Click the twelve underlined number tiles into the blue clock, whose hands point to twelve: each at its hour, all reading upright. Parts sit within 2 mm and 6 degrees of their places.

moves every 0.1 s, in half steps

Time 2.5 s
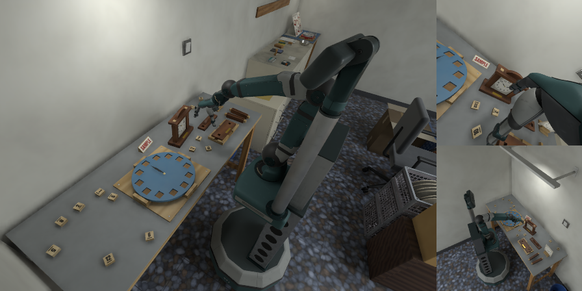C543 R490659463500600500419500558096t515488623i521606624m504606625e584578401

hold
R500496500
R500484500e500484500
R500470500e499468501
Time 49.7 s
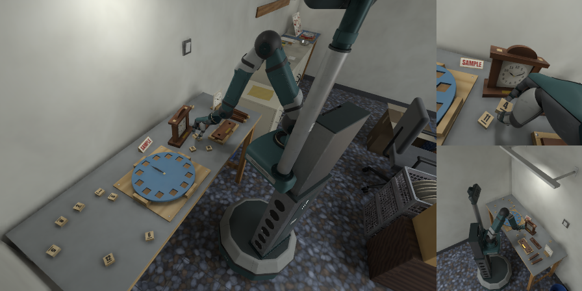C543 R479691467472593475433500574014t515525624i516565625m507544563e544561450

R478500371496472503500
R477500372496470503500
R478502375497470501500
R478504384497474501500
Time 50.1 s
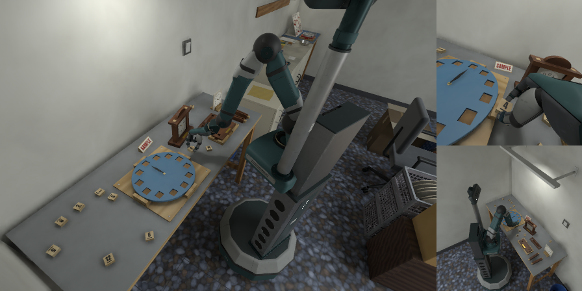C543 R475691441477592469419500558014t515525624i516565625m507544563e541561439

R478508400497478501500
R485520431497486501500
R491532461497492501500
R494526481
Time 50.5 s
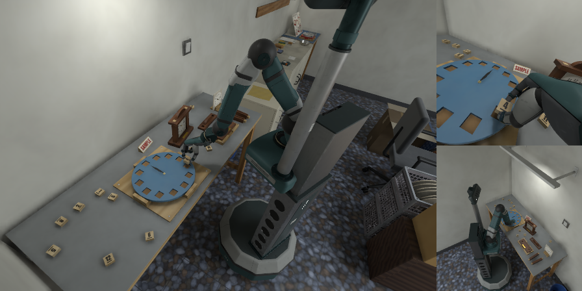C543 R472696426481592465413500549014t515525624i516565625m507544563e536565433

R498514492
hold
R501502498
hold
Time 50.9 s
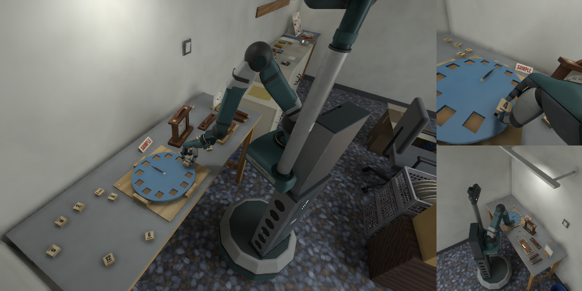C543 R472697425481591465412500548014t515525624i516565625m507544563e534566432

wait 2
R499500502
R499502502500502500500
R499508502497502501500
R499512502
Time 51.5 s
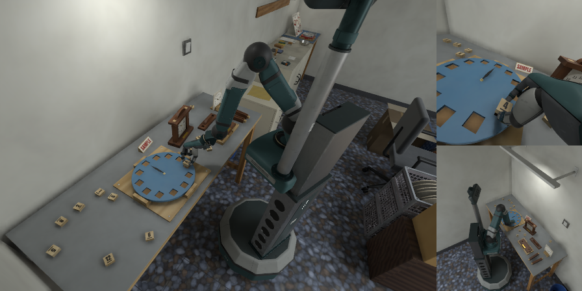C543 R472698425480591464413500549014t515525624i516565625m507544563e534567433

R501514503
R502514501
R500510500
R500506500
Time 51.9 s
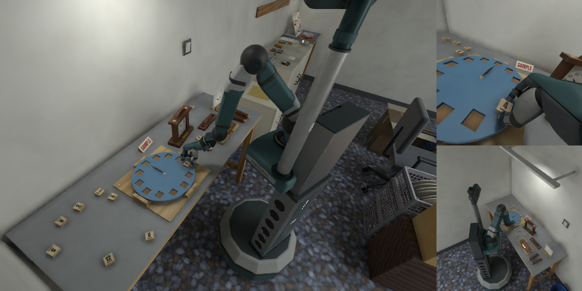C543 R472701425480591464413500549014t515525624i516565625m507544563e531569433

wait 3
R500500500500500500500
hold
hold
Rt501505499i500495499m500501500
